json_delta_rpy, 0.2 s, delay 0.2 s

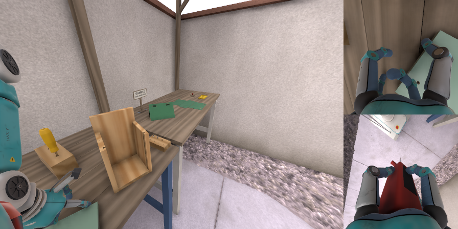R 328 -190 1171, -1 2 -100, 99 -17 -1, 34, tips 0 -25 122, 22 0 122, 0 23 122, -25 0 122. L 123 427 865, 25 28 -93, 75 -66 0, 109, tips 0 61 123, 32 0 123, 0 -61 123, 17 0 79. Base. Head 35 25. Camera 151 53 1270, 74 52 -42, 57 -82 0

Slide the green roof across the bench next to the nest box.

{"right": {"grip": 0.15}, "left": {"position": {"x": -0.1, "y": -7.6, "z": 0.0}, "grip": 0.92, "thumb": {"thumb_x": 0.0, "thumb_y": 8.8, "thumb_z": -0.9}}}
